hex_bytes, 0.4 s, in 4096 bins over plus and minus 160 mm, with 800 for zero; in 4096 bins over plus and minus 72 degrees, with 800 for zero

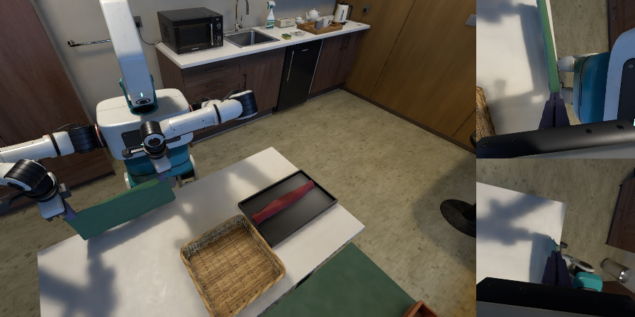R -535 678 426, -14 97 19, -55 -24 80, 2. L -279 679 600, -14 97 19, -55 -24 80, 2. Base. Camera 1651, 2 69 73, 100 -3 0

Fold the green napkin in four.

7F257A9B3813806803FF17F957D9AC808800801FFF800800800
